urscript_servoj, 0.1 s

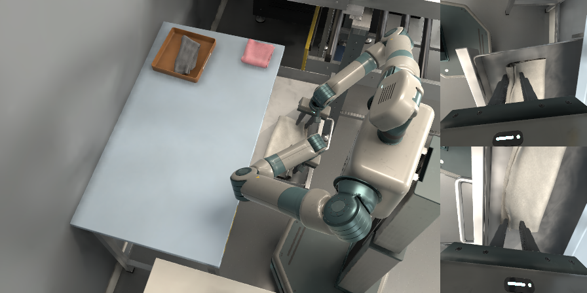R joints 10 64 -58 125 29 -65 143, 366 -344 792, 23 4 -97, 96 17 23, 32. L joints 54 -6 -117 102 38 -90 42, 328 -119 782, 27 5 -96, 95 17 27, 32. Torso joints 859. Base. Camera 142 761 2609, 24 -41 -88, -89 -45 -4
servoj([0.1809, 1.1121, -1.0201, 2.1816, 0.4976, -1.1344, 2.5021]) # right
rq_move(191) # right
servoj([0.9454, -0.1108, -2.0473, 1.7816, 0.6584, -1.5693, 0.7395]) # left
rq_move(192) # left
set_torso([0.859])
set_base([0.000, 0.000, 0.0000])

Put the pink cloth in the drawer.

servoj([0.3356, 1.1716, -0.9912, 2.3168, 0.7636, -1.3448, 2.4697]) # right
servoj([1.0143, -0.1085, -1.9776, 1.8990, 0.7357, -1.6649, 0.7613]) # left
set_torso([0.858])
set_base([0.000, 0.000, -0.0001])
